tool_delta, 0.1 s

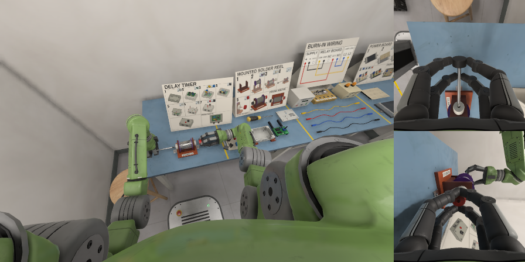R 28 686 364, -97 14 -22, -14 -99 -3, 0, tips 19 -3 146, 18 4 146, -18 1 145, -18 -5 147. L -242 682 304, -2 100 0, -21 0 98, 22, tips 18 19 146, 18 -19 146, -18 -9 147, -18 9 146. Base. Head -13 57. Camera 746, 0 84 54, 100 0 0

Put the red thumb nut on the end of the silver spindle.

R500500500t499507497i500488495m500491495r500512494 L498501501500500500485t500487495i500517494m500519491r500482490 B500500500
